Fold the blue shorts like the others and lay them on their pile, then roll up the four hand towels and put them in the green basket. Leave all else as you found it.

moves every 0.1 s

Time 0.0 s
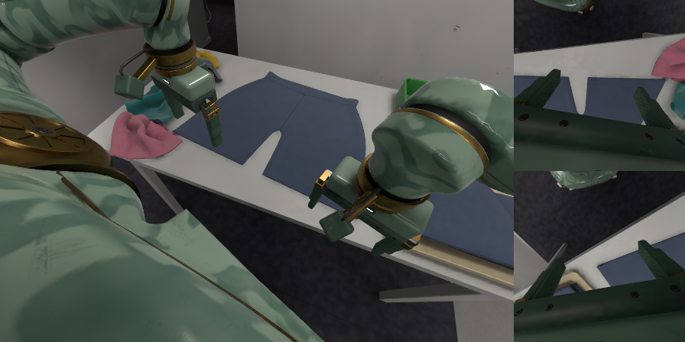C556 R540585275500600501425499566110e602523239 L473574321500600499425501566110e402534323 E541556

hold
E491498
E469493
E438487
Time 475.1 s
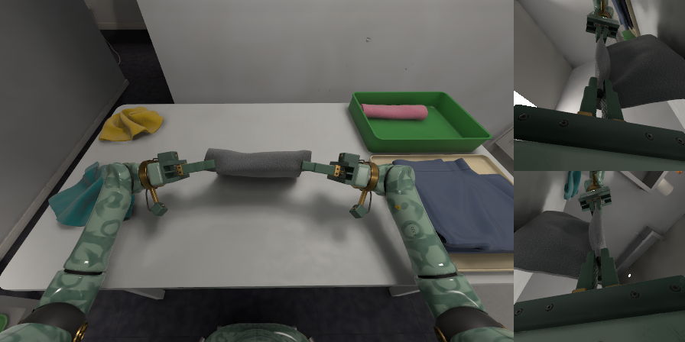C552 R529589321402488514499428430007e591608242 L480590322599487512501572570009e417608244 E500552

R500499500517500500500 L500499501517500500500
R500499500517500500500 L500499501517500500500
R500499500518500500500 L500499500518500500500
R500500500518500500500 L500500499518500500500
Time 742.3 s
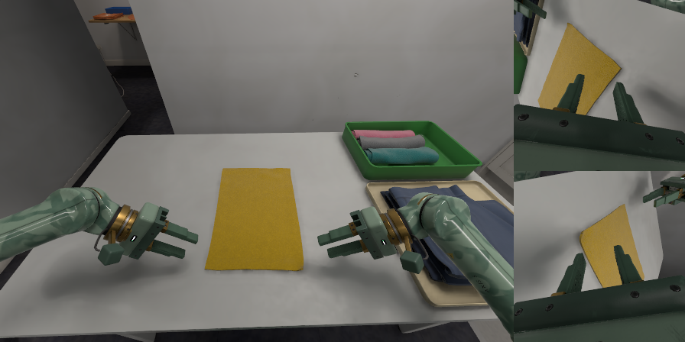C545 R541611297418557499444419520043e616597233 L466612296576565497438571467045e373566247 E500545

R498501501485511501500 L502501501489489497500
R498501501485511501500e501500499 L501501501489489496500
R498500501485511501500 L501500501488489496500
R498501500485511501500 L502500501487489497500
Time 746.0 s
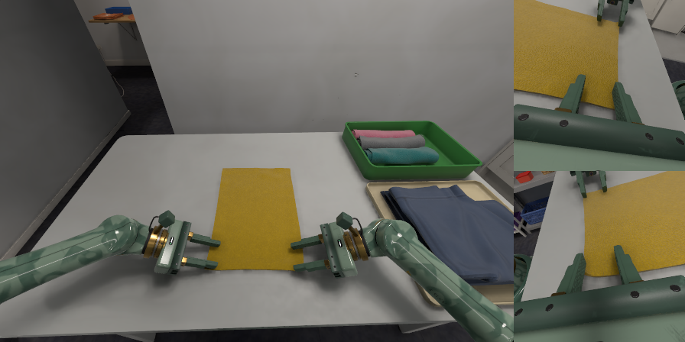C545 R526625298411545501501500600043e611601234 L479627298589545499499500400042e381579251 E500545

R500504500 L500504500
R500503499 L500503499
R500502499500500500497 L500502499
R500502499
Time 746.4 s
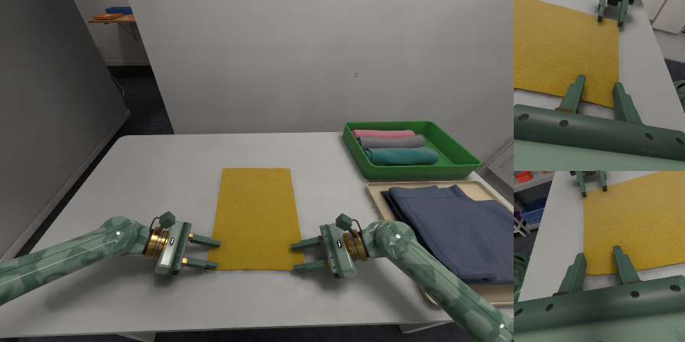C545 R526627298411545501501500600041e610601234 L479628298589545500499500400042e381579251 E500545

R500502500499500500495 L500502499500500500494
hold
hold
hold
R500502499500500499494 L500501500500500501494
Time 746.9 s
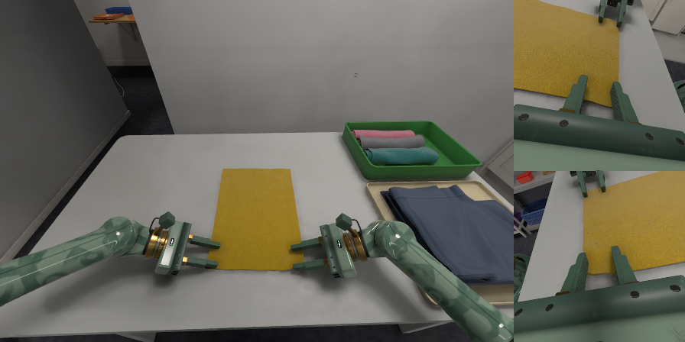C545 R526627298410545500501500600036e610601234 L479628298590544500500500400036e381580251 E500545

hold
R500502499500500500494 L500502500500500501494
hold
R500502500499500499494 L499501499500500501494
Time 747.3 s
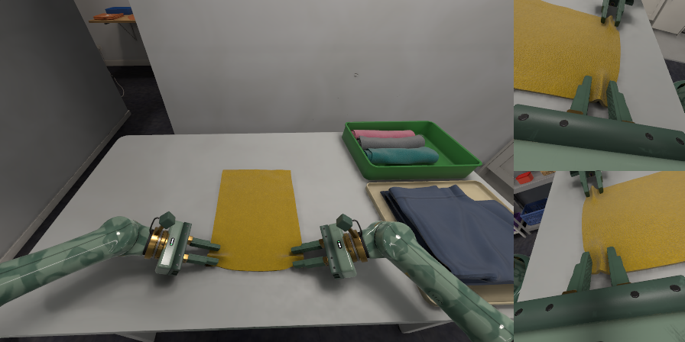C545 R526627298410544501501500600024e610602234 L479628298589545500500500400024e381579251 E500545

hold
R500502499500500499494 L500502500500501500495
hold
R500502499500500499494 L500501500500500501493
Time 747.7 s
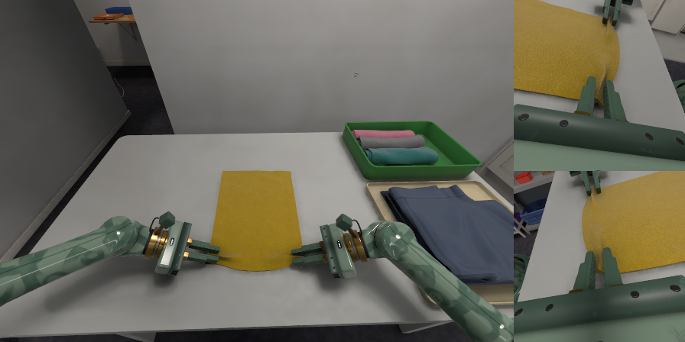C545 R526627298410545501501500600013e610601234 L479628298590544499499500400014e381580251 E500545

R500502499500499499494 L500502500500500501493
hold
R500502500
L500501500
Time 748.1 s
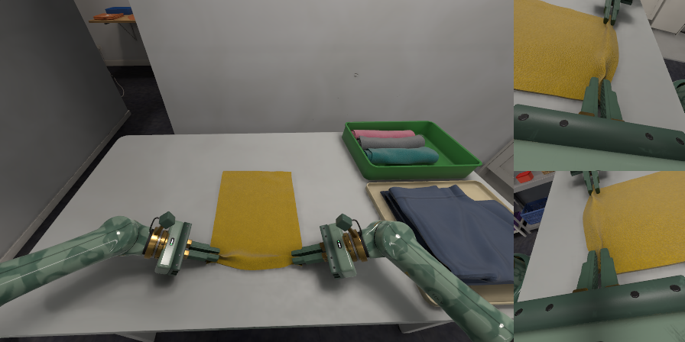C545 R526627298411545501500500600006e610601234 L479628298590544499499500400006e381580251 E500545

L500501500500499501490
L500502500
hold
hold
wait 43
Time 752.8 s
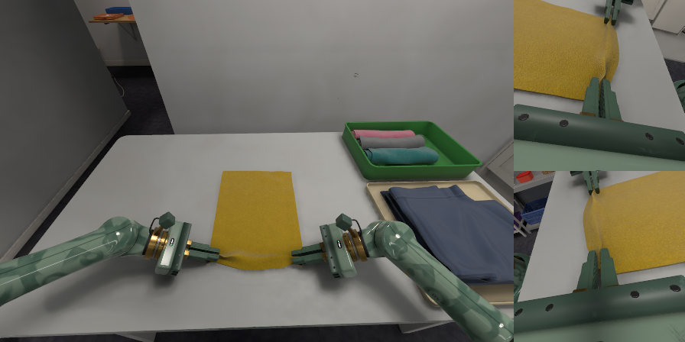C545 R526627298411545500500500600006e610601234 L479628298589545500499501400005e381579251 E500545

R500494500500500500500 L499493499500500500500
R501486500501500500500 L498485498501501500500
R502476500503499500500 L498476498503501500500
R502472499505498501500 L499472498505501499500
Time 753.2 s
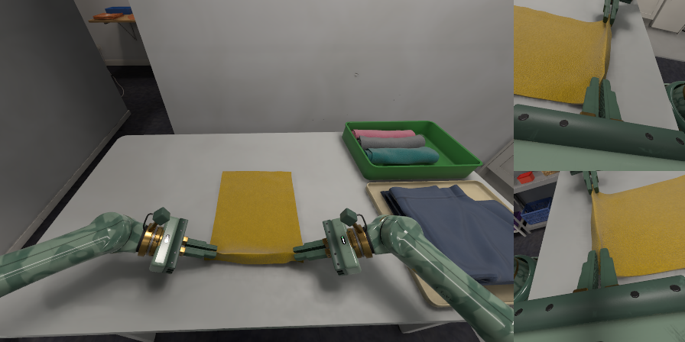C545 R526619298410544501499497600005e613599235 L479620297589545500499504400004e379576250 E500545

R501474501509498503500 L499474501509501497500
R500479504513498505500 L499479504513502495500
R500483506515498506500e493507493 L499483506515502494500
R500484508516498507500 L499485508516502494500
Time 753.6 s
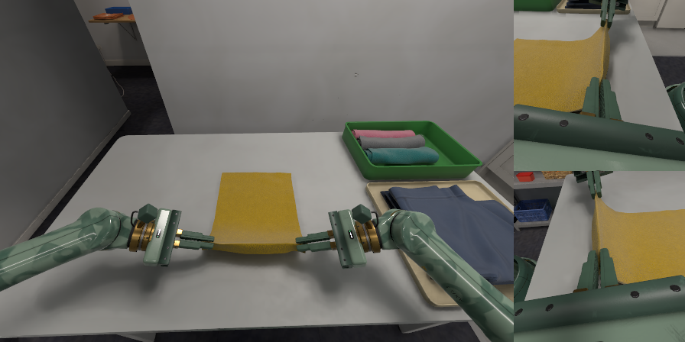C545 R526611299407537506497478597005e613599233 L478612300592538506497522403004e376574247 E500545

R500486510516498506500 L500486509516502494500
R500487511516498506500 L501487510516503494500
R500488511516498506500 L501488510515503494500
R500490510515498506500 L500489510515502494500
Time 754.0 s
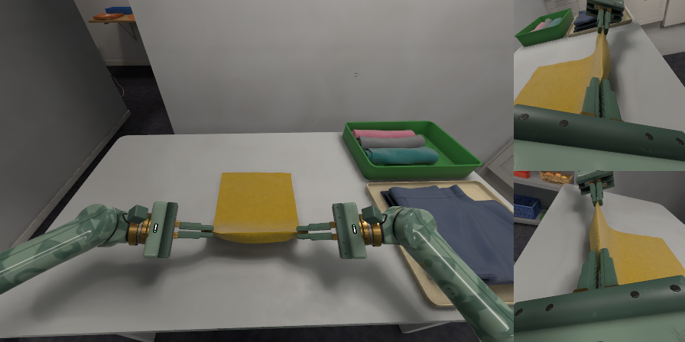C545 R527605304404527511497455589005e609602233 L478606304596528510496544410004e378577246 E500545

R500490509515498506500 L500490509516502495500
R500490507516498505500 L500491508517502496500
R500491507516499503500e487508499 L500491506517501497500
R500492506516499502500e487508499 L500492506516501498500
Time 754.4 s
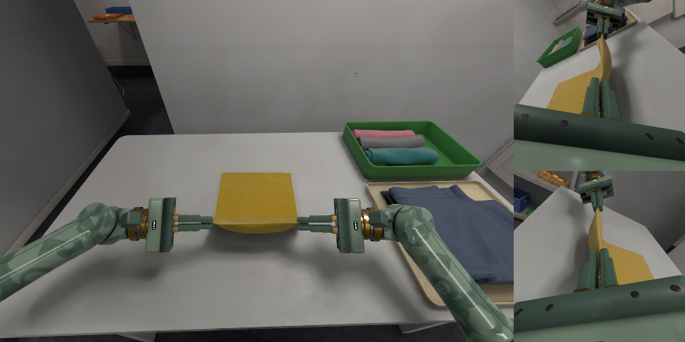C545 R527601307403519514498435576005e604606233 L478603307597519514498565424004e380582244 E500545

R499493505516499501500 L500492506516501499500
R500493506517499501500 L500493506517501499500
R500492506517499501500 L500492505517501499500
R500492505516499501500 L500493505517501499500
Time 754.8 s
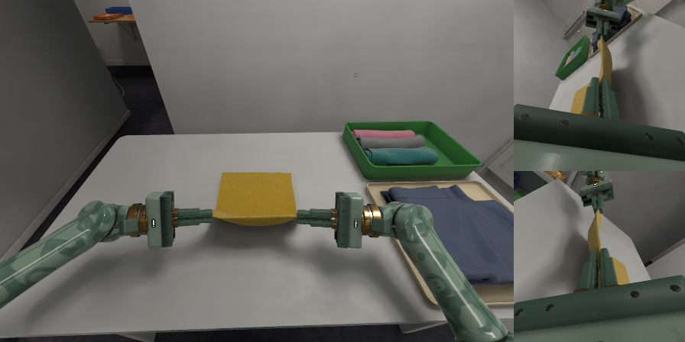C545 R526598310402513516498418558005e600608233 L478599310598514516498581442004e382585243 E500545

R500493505516500501500 L500493505517501499500
R500494505517500501500 L500494504517501499500
R500494504517499501500e487506501 L500493504517500500500
R500494504517499501500e486506502 L500494504517500500500
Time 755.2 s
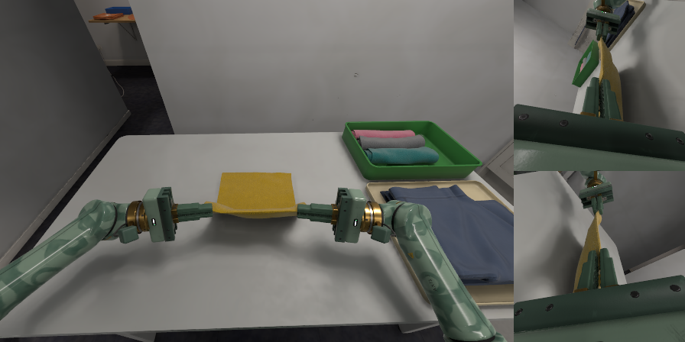C545 R527596312402508518499407536005e596610233 L478597312598509519498593464004e384589241 E500545

R500495504516499501500e487505502 L500495504517501499500
R500495504516499501500 L500496504516501499500
R500496503517499501500 L501496503516501499500
R500497503516499501500 L500496503516501499500
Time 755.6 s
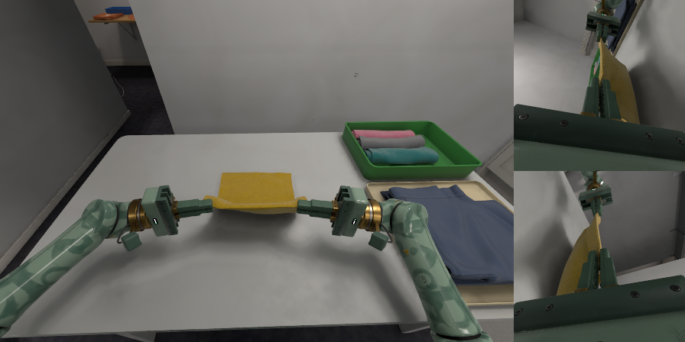C545 R527594314402502518500401511005e591612234 L479595314598503518499599488004e388594240 E500545

R499498502512500501500 L500498502513501500500
R500498501509500500500 L500499501509501500500
R500499500505500500500 L500499500505500500500
hold
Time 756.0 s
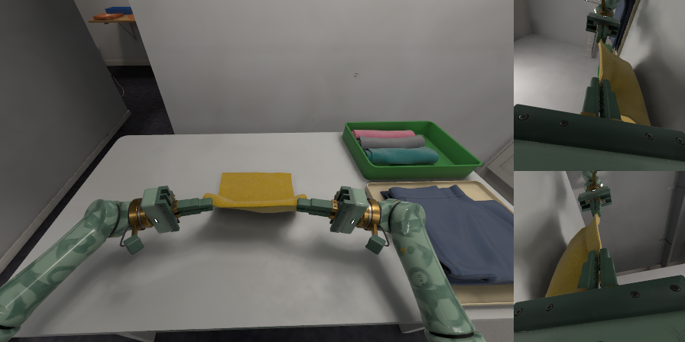C545 R526594314402500518500400500005e588613235 L478595314598501518499600499004e391596240 E500545

hold
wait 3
R500499500504500500500 L500499500504500500500
R500498500508500500500 L500498500509500500500
R500498501512499500500 L501498501513501500500
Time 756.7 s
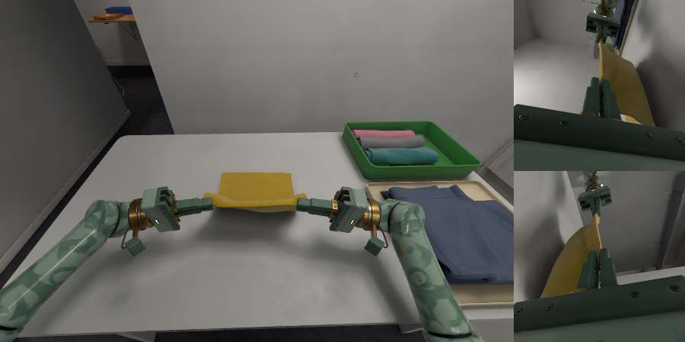C545 R526593314402498517500400493005e587613235 L478594314598499518499600508004e392597239 E500545

R500498502515499500500e489503503 L500498502515501500500
R500498502517500500500 L500498502517500500500
R500497501518500500500 L500498501518500500500
R500497501517500500500 L501498501518500500500
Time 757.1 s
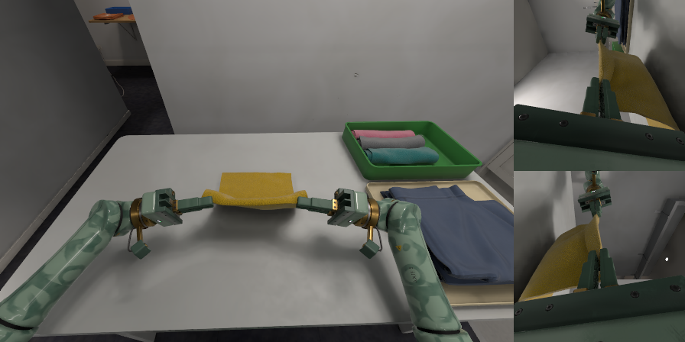C545 R526593315401494516500405468005e583615236 L479594315598495517500595532004e396601239 E500545

R500498502517500500500 L500498501517500500500
R500498501517500500500 L500498501517500500500
R500498500517500500500e489502504 L500498501517501500500
R500498501517500500500 L501499500517501500500
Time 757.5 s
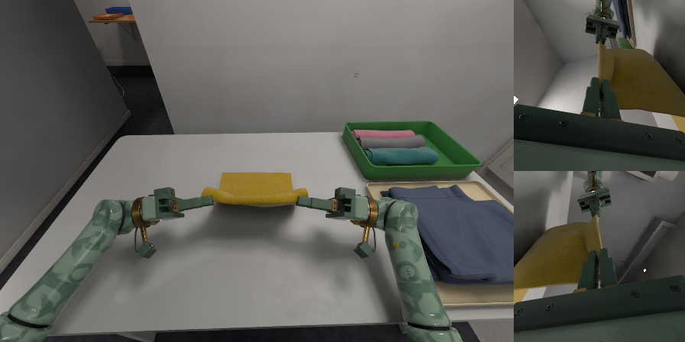C545 R526592316401491514500416445005e579615237 L479593316599491514500584555004e401604239 E500545

R500499501517500500500 L500498500518500500500
R500499500517500500500 L500498500518500500500
R500499500518500500500 L500499501517500500500
R500499501518500500500 L500499501517500500500
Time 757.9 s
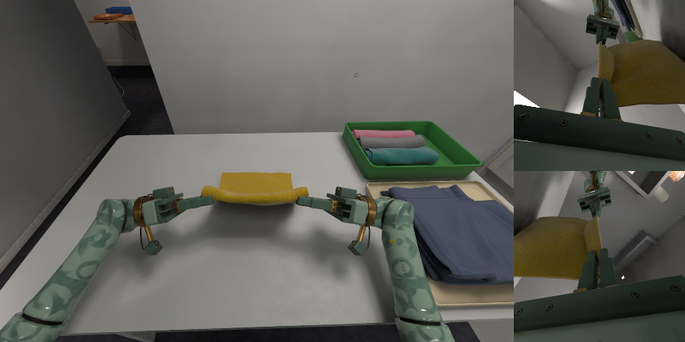C545 R527592316401487511500434425005e576615239 L479593316598487512500567575004e405607240 E500545

R500499501517500500500e490500506 L500500500518500501500
R500499500517500500500 L500499500518500501500
R500499500517499500500 L500499500517500500500
R500499500517499500500 L500500500517501500500
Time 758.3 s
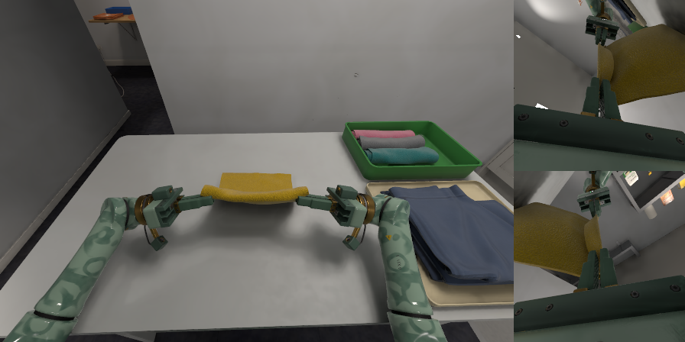C545 R527592317401485507500455411005e572615241 L479593316598485508500545589004e409608241 E500545

R500500500517500500500 L500500500518501500500
R500500499517500500500 L500500500518500500500
R500500499517500500500 L500500499517500500500
R500500500517500500500e492499506 L500500499517500501500
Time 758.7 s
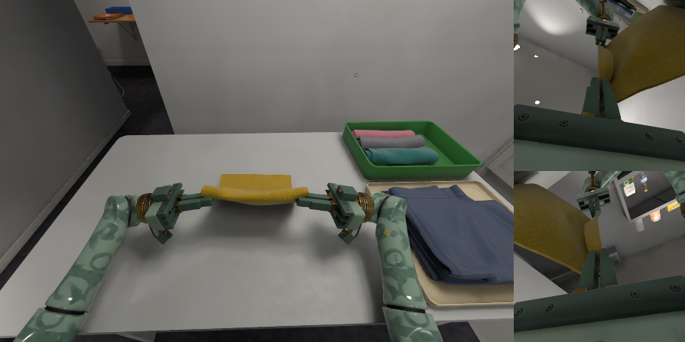C545 R527592317401484503500479402005e571615243 L479593316598483503500520598004e413610243 E500545

R500500500517500500500 L500500500517500501500
R500500499518500500500 L500500500518500500500
R500500499518500501500 L501500499518500500500
R500500499517500500500 L500500499517500500500
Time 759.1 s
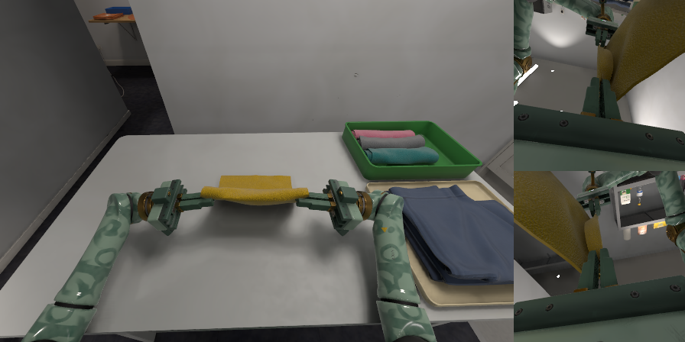C545 R527592317402483499500505400005e568614246 L479593316599483499500495600004e416610245 E500545

R500501499517500500500 L500501499517500500500
R500501499517500500500 L500501499517500500500
R500501499517500500500e494498506 L500501499518500501500
R500501499517500500500 L500501499518500501500
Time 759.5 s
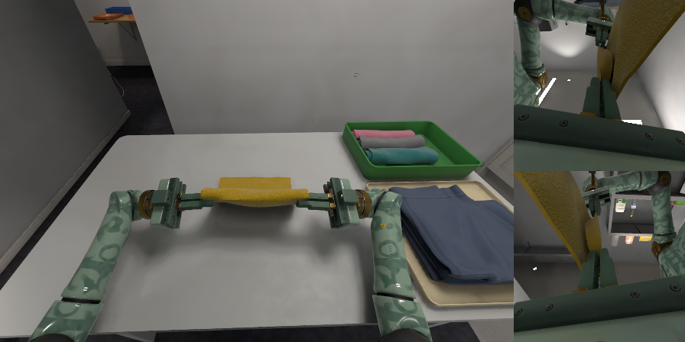C545 R527593316401484495500530405005e567614248 L479594316599484495500469595004e419611247 E500545

R500501499517500500500 L500502499517501500500
R500502499517500500500 L500502499517501500500
R500502499517499500500 L500501499518500501500
R500502499518499500500 L500502499518500501500
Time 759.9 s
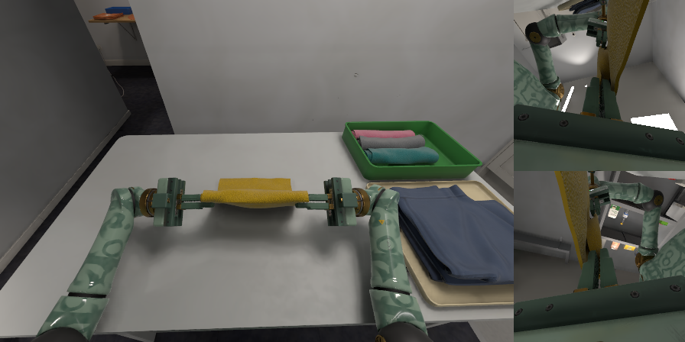C545 R526594316402486490501554416005e566613250 L479595316599486491500446584004e421611249 E500545

R500502499516500499500 L500503498516500501500
R500502499510500499500 L500502499510500500500
L500500499
hold
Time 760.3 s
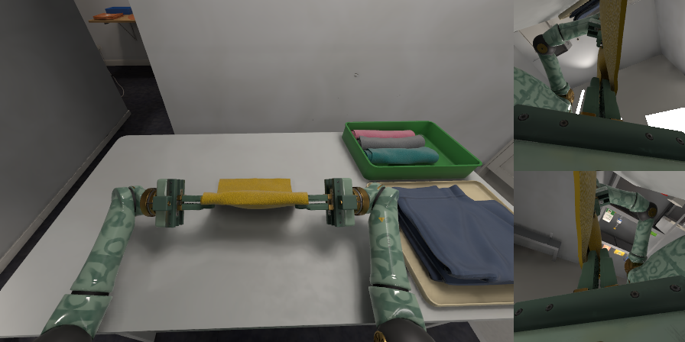C545 R526595316401488489501564423005e565612252 L479596316599488489500436577004e422611250 E500545

hold
hold
R500501499507500500500 L500501499508501501500
R500503498515500500500e503500501 L500503498515501501500
R500505498518500500500 L500504498518500501500
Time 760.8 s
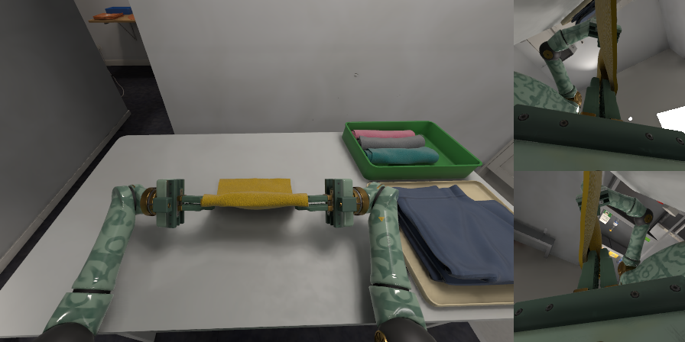C545 R526595316401490487501574433005e566612252 L479597315599490487501426567004e423610250 E500545

R501505498517499499500e508499501 L500505498517500501500
R500504498517499499500e510499500 L500505498517501501500
R500505497517500499500e508500499 L500505498518501501500
R501506497518500499500e503500499 L500506498518500502500
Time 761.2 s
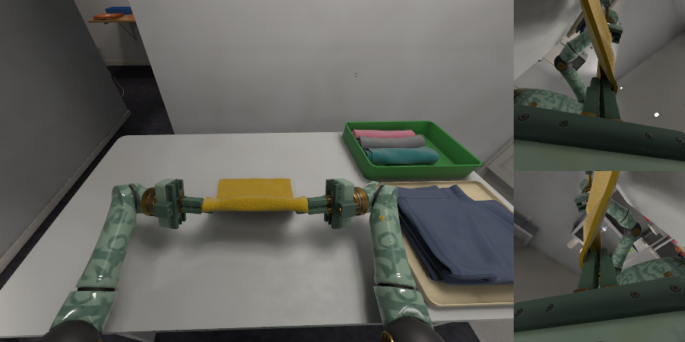C545 R526598315401495485503588453005e569612252 L479599315599495485502411546004e425611251 E500545

R500505497518500499500e503500500 L500506497517500502500
R500506497517499499500e505500500 L500506497517501502500
R500507497517498498500e507500500 L500506497517502502500
R501507497517498498500e507499499 L500506496518502502500
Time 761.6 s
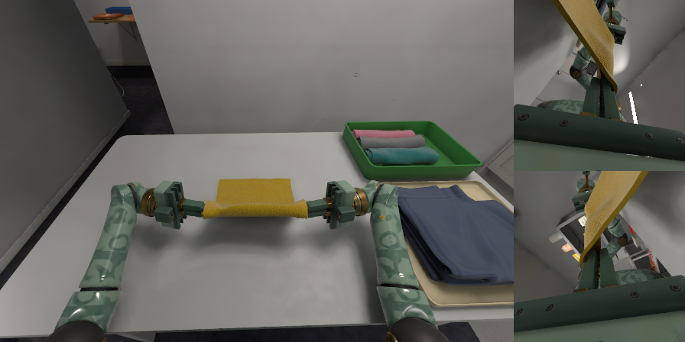C545 R526601314402502482506597478005e571612252 L479602314599502483505403522004e427611251 E500545

R500506496517499498500e504500498 L500506495518502503500
R500506494517499498500e503501496 L500507494517502503500
R500507494517498498500e504501495 L500507495517502503500
R501508494517498497500e502502495 L500507495517501503500
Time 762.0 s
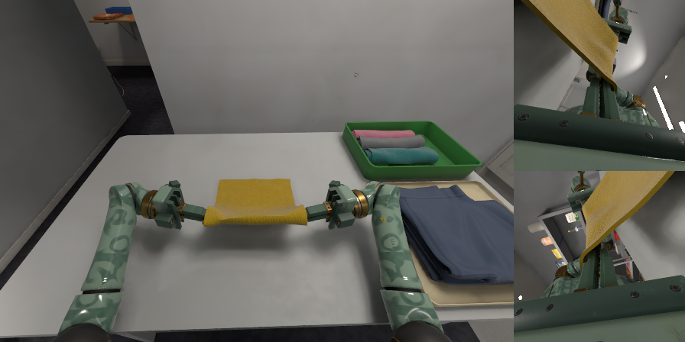C545 R526604312402509482509600503005e572612251 L479605312598510482510401496004e429612250 E500545

R501508494517499497500e501502494 L500508494517502503500
R500508494517499498500e502502493 L500508493517502502500
R500508493517498498500 L500508494517502502500
R500509493517497497500e501503494 L500509494517502503500
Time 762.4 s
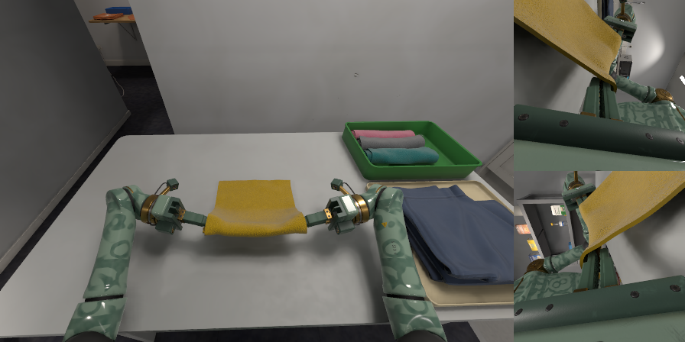C545 R527608309403518483512595529005e573613248 L479609309597518484512405472004e432613248 E500545

R500508494517497497500e502502494 L500509494517503504500e500503493
R500509494516497496500e500502494 L500509493517503505500
R500509493516497496500 L500509493517504505500
R500509493516496496500 L500510493516504505500
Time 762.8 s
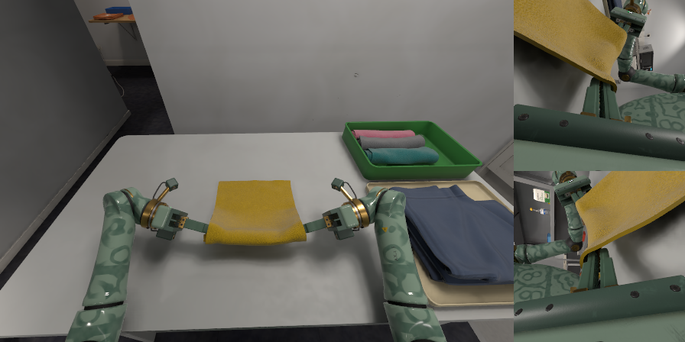C545 R527612307405527484516584552005e572614245 L479613307595528485516416448004e433614245 E500545

R501511493516496495500 L500511493516504505500
R500511492516496495500 L500511492516504505500
R500510492516496495500 L500510492516504505500
R500511492516496495500 L500511492516504505500
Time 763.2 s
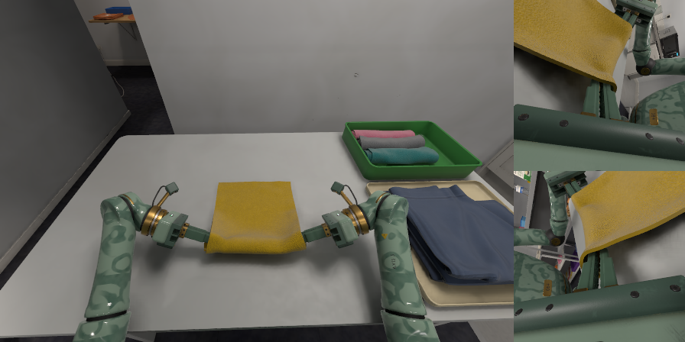C545 R527617304409538487518568571005e569616241 L479618303592538488518432429004e436616241 E500545

R500511491516496496500 L500511491517504505500
R500512489516495497500 L500512489516505504500
R500512488516495498500e482503485 L500513488516505503500
R500511493514496498500 L500511494514505503500
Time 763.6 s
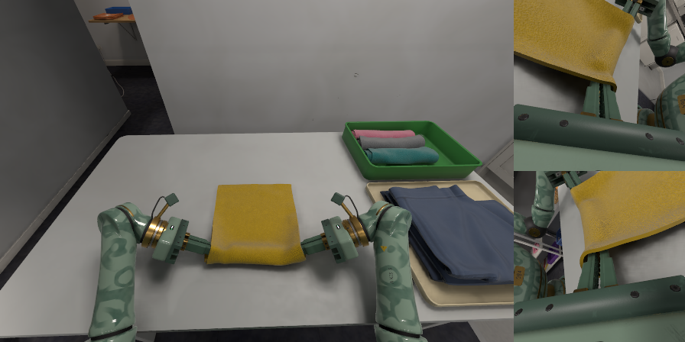C545 R526622299411545491516548586005e563617236 L479623299589545492516452414004e442617235 E500545

R500508501511496498500 L500508501511504502500
R500505510506497499500 L499505510506502501500e510498510
R500502516 L499502516
R500500512 L500500512
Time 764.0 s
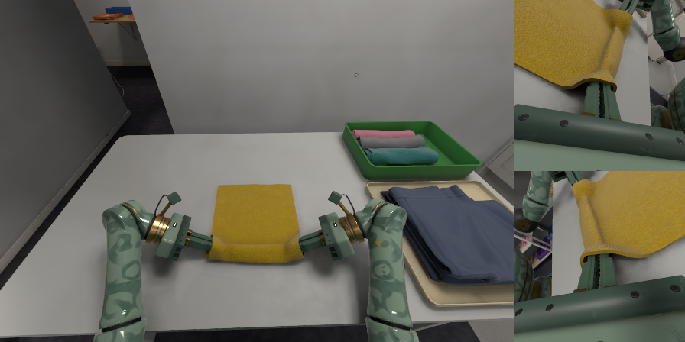C545 R526624304412546492513542590005e559616238 L479625304588546493514458410004e446616238 E500545

hold
hold
hold
R501499500500501500508 L499499500500500500510
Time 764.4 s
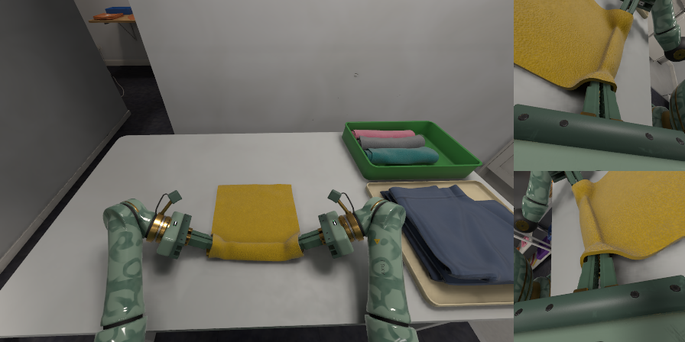C545 R526624304412546492514542590009e559616239 L479625304588546493515458410004e447616239 E500545

R503498500 L497498500
R507496500 L493495500
R511494500 L489493500
R512493501 L488493501
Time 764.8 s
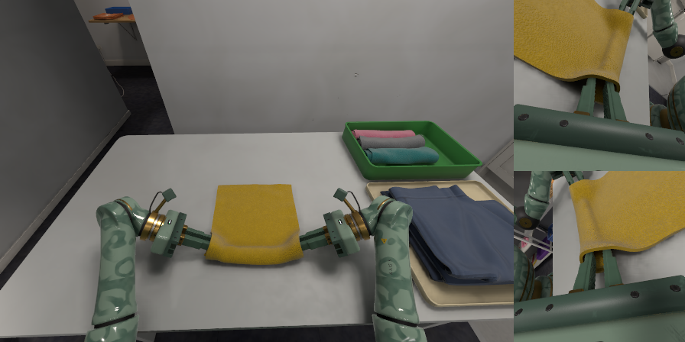C545 R530622304412546493514542590013e563616239 L475623304588547493515458410014e443616240 E500545

R512493501 L488493501
R513493501 L488493501
R513493501 L488493500
R512493501 L488493500
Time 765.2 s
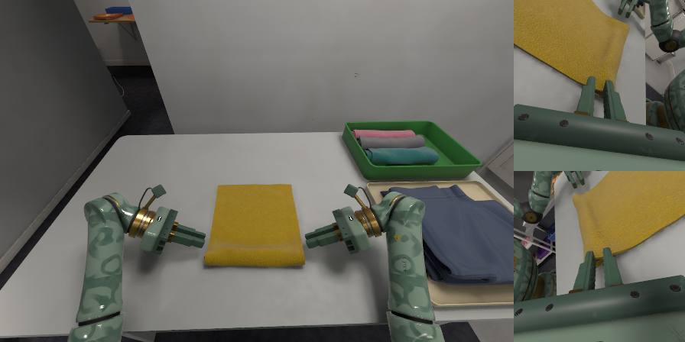C545 R535619305412546493514542590013e570616240 L470620305588547493515458410014e436616241 E500545

R511493501 L488494501
R509495501 L491495501
R506497500 L494496500
R504498500
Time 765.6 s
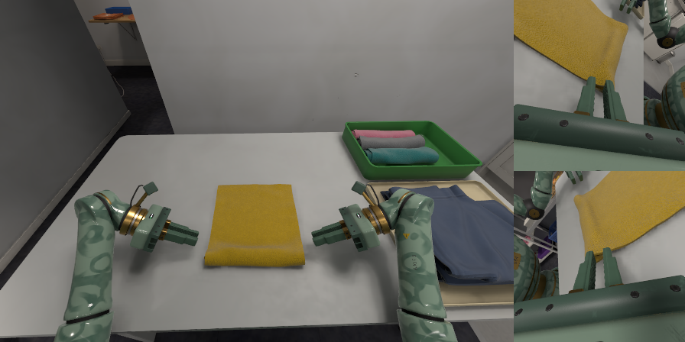C545 R539618305412546492514542590013e574615241 L466619305588547493515458410014e431615241 E500545

L499499500501500500500
hold
hold
R499500499481510498511e505499499 L500499499480490501511e494499499
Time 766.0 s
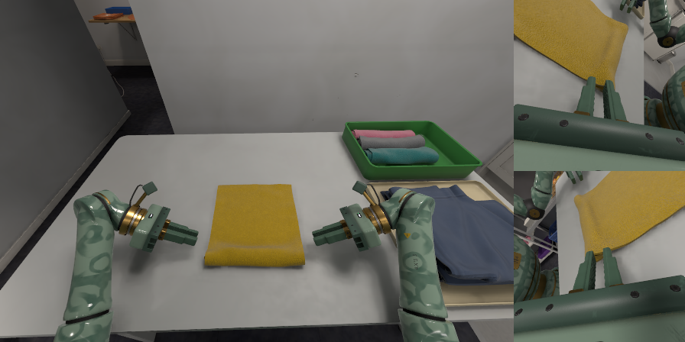C545 R539617305412546492516544588013e575615241 L466618305588546493516456412016e431615241 E500545

R500500499461520496521 L500499499461479503521
R500500500453524495500e519497497 L499500500454475503500
R500500500453525495511 L500500500453475503510
R500499500453525495500 L500500500453474503500e480496496
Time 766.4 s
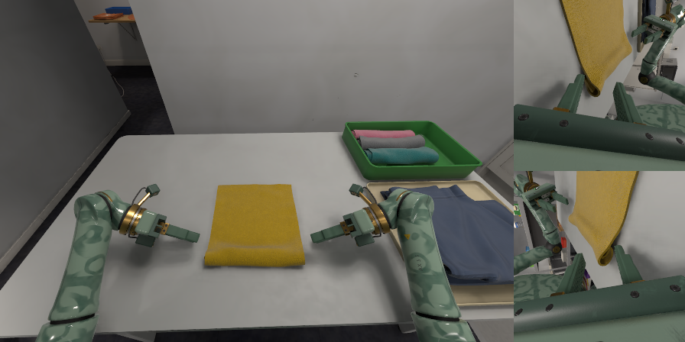C545 R539618305412546492542586530045e582614240 L466619305588546493542415470045e423614240 E500545

R501499499453525495510 L500499499453474503510
R501500499453525496500e519494497 L500499499454475503500e481495497
R500500500454525496500 L499500500454475503500
R500499500453525495500 L499500500453474503500
